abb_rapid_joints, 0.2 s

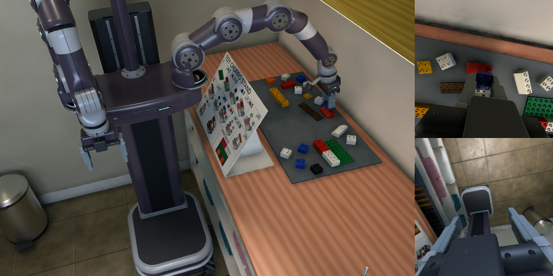R joints -11 4 22 127 0 27 11, 322 -134 224, 0 0 -100, 0 -100 0, 94. L joints 83 61 12 66 -2 28 8, 118 741 79, 0 22 -98, 100 -1 0, 30. Torso joints 825. Base. Camera 1152 -14 975, -73 17 -66, 27 96 -6
T_ROB_R: MoveAbsJ [-11.3,4.4,22.2,126.6,0.0,26.8,11.4], vmax, fine, tool0;
T_ROB_R: g_MoveTo 94.0;
T_ROB_L: MoveAbsJ [83.5,60.9,12.2,65.8,-2.4,28.5,8.0], vmax, fine, tool0;
T_ROB_L: g_MoveTo 30.3;
Set_torso [825.4];
Set_base [0.0,0.0,0.0];

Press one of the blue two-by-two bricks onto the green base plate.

T_ROB_R: MoveAbsJ [-11.3,4.4,22.2,126.6,0.1,26.8,11.2], vmax, fine, tool0;
T_ROB_L: MoveAbsJ [76.9,59.8,12.9,66.7,-5.7,28.3,17.8], vmax, fine, tool0;
T_ROB_L: g_MoveTo 0.0;
Set_base [0.1,-0.2,0.0];
